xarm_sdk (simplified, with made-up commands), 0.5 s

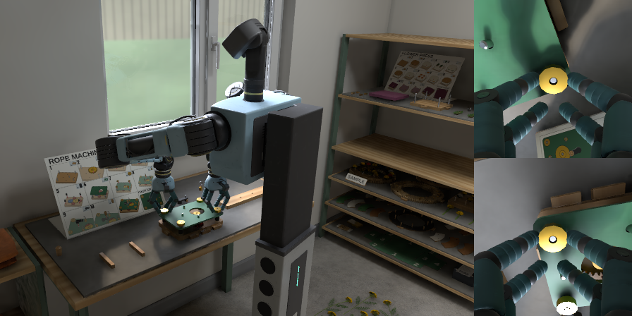R 255 -69 77, 0 0 -100, 36 93 0, 25, tips 19 -20 131, 19 20 131, -19 13 130, -19 -14 130. L 397 71 77, 0 0 -100, 56 83 0, 25, tips 19 21 131, 19 -21 131, -19 -13 130, -19 15 130. Base. Camera -686 1075 820, 56 -76 -34, -79 -61 4
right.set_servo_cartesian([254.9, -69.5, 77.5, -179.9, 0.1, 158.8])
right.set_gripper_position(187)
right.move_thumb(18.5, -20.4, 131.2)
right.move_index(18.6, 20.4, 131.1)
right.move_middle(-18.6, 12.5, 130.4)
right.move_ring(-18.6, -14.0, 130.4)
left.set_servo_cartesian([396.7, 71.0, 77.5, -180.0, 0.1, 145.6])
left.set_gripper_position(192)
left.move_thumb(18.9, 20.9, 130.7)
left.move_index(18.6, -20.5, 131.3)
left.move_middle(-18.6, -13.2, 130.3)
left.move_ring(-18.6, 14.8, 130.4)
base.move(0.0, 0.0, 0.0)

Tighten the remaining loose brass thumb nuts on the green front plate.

right.set_servo_cartesian([236.9, -81.4, 76.6, -180.1, 0.4, 85.5])
right.set_gripper_position(51)
right.move_thumb(18.5, 0.5, 122.3)
right.move_index(18.6, -10.0, 116.9)
right.move_middle(-18.6, -12.1, 116.7)
right.move_ring(-18.6, 11.6, 117.0)
left.set_servo_cartesian([376.3, 63.9, 77.2, -180.0, 0.1, 72.2])
left.set_gripper_position(56)
left.move_thumb(18.9, 1.0, 122.9)
left.move_index(18.6, 9.4, 116.9)
left.move_middle(-18.6, 11.0, 117.3)
left.move_ring(-18.6, -8.9, 118.2)
